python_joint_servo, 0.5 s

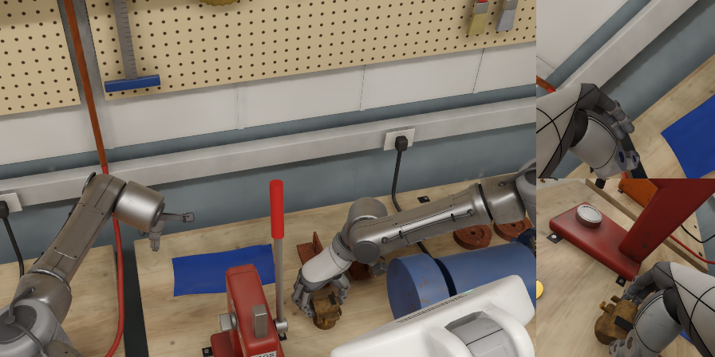R joints 81 45 -100 101 97 -34 -23, 600 -78 60, -2 -14 -99, 4 99 -14, 49, tips 13 17 134, 25 81 135, 6 83 135, -11 75 131. L joints 63 49 -56 68 -123 56 -151, 794 247 151, 2 4 -100, -100 8 -2, 26, tips 15 -30 134, 25 -71 136, 7 -72 135, -11 -72 131. Torso joints 864. Camera -197 246 1185, 72 -18 -67, -24 -97 0
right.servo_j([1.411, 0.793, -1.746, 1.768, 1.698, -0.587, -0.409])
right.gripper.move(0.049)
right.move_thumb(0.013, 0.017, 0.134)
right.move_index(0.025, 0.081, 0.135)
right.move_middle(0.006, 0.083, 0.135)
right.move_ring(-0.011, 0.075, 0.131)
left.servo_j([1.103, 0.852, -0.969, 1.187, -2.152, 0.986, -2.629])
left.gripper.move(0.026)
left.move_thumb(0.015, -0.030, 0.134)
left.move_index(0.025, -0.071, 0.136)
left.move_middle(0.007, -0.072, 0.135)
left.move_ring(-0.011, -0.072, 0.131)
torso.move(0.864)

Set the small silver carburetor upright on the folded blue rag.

right.servo_j([1.444, 0.805, -1.708, 1.780, 1.742, -0.636, -0.421])
right.gripper.move(0.034)
right.move_thumb(0.015, 0.046, 0.127)
right.move_index(0.024, 0.063, 0.131)
right.move_middle(0.006, 0.072, 0.132)
left.servo_j([1.103, 0.853, -0.969, 1.190, -2.152, 0.987, -2.627])
